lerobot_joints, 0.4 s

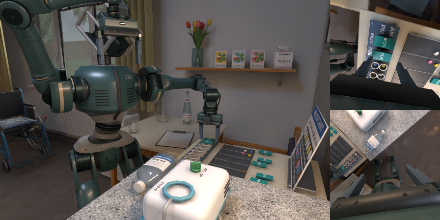R joints 152 20 -110 87 -33 99 -119, 346 -63 1285, 0 0 -100, 0 -100 0, 110. L joints 109 95 -117 129 84 -85 -30, 302 388 920, 0 0 -100, 90 44 0, 66. Torso joints 392. Base. Camera 999 -333 1287, -81 54 -23, 56 83 0
{"right_j1.pos": 152.2, "right_j2.pos": 19.6, "right_j3.pos": -110.3, "right_j4.pos": 86.8, "right_j5.pos": -33.2, "right_j6.pos": 99.3, "right_j7.pos": -118.9, "right_grip.pos": 100, "left_j1.pos": 109.2, "left_j2.pos": 95.2, "left_j3.pos": -116.6, "left_j4.pos": 128.7, "left_j5.pos": 84.0, "left_j6.pos": -85.2, "left_j7.pos": -29.9, "left_grip.pos": 60, "t1.pos": 391.6, "forward.pos": 0.0, "left.pos": 0.0, "turn_left.pos": 0.0}

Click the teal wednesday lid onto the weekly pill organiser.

{"right_j1.pos": 152.2, "right_j2.pos": 19.6, "right_j3.pos": -110.3, "right_j4.pos": 86.9, "right_j5.pos": -33.2, "right_j6.pos": 99.2, "right_j7.pos": -118.8, "right_grip.pos": 100, "left_j1.pos": 106.9, "left_j2.pos": 77.2, "left_j3.pos": -116.0, "left_j4.pos": 114.1, "left_j5.pos": 89.5, "left_j6.pos": -79.8, "left_j7.pos": -28.0, "left_grip.pos": 61, "t1.pos": 391.8, "forward.pos": 0.1, "left.pos": 0.0, "turn_left.pos": 0.0}
